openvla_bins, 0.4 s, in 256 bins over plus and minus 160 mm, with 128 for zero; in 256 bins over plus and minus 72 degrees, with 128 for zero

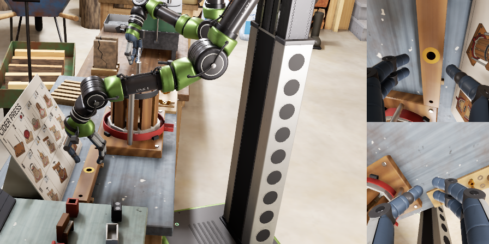R -208 -256 2057, -9 89 44, 38 -38 84, 14, tips 0 -16 145, 12 15 147, -12 15 147. L -295 112 1555, 13 85 50, -99 6 16, 56, tips 0 37 145, 12 -36 147, -12 -36 147. Base. Camera 905, 8 -89 -44

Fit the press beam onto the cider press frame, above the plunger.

128 128 128 128 128 128 27 128 128 128 128 128 128 128 128 128 128 134 130 128 126 127 114 128 128 128 128 128 128 128 128 128 128 128 128
